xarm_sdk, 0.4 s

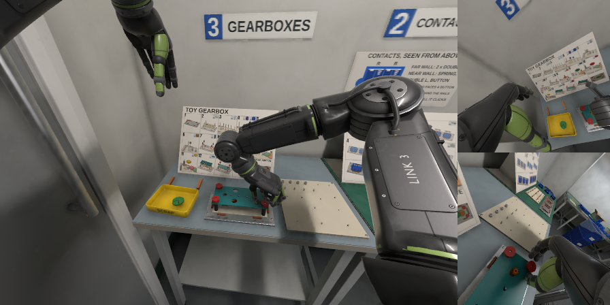R 391 -298 62, -1 -2 -100, -51 -86 3, 30, tips 12 25 124, 24 69 125, 7 71 125, -10 43 57, -22 41 51. L 523 -82 390, -1 0 -100, -94 34 1, 96, tips 15 12 123, 21 -106 124, 4 -106 125, -13 -107 121, -28 -104 102. Base. Camera 104 -40 445, 79 -37 -50, -42 -91 0
right.set_servo_cartesian([391.4, -298.1, 61.8, 178.4, 0.0, -30.7])
right.set_gripper_position(266)
right.move_thumb(12.0, 24.6, 123.8)
right.move_index(23.8, 68.8, 125.0)
right.move_middle(7.0, 70.7, 125.4)
right.move_ring(-9.9, 42.6, 56.6)
right.move_little(-21.7, 41.5, 51.5)
left.set_servo_cartesian([522.9, -82.4, 390.3, 179.5, -0.4, -109.6])
left.set_gripper_position(850)
left.move_thumb(14.7, 12.2, 123.0)
left.move_index(21.4, -106.2, 124.1)
left.move_middle(4.1, -105.9, 125.5)
left.move_ring(-12.8, -107.3, 121.4)
left.move_little(-28.4, -104.2, 102.4)
base.move(0.0, 0.0, 0.0)

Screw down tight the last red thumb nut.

right.set_servo_cartesian([391.3, -298.0, 61.8, 178.4, 0.1, -30.7])
right.set_gripper_position(534)
right.move_thumb(15.1, 8.9, 123.9)
right.move_index(23.8, 83.6, 124.9)
right.move_middle(6.7, 84.2, 124.5)
right.move_ring(-9.9, 41.1, 64.2)
right.move_little(-21.4, 39.6, 58.4)
left.set_servo_cartesian([523.1, -82.2, 390.2, 179.5, -0.3, -109.6])
left.move_thumb(14.8, 11.5, 123.4)
left.move_index(21.3, -105.9, 124.2)
left.move_middle(4.1, -106.1, 125.5)
left.move_ring(-12.7, -106.5, 121.4)
left.move_little(-27.9, -103.4, 102.7)
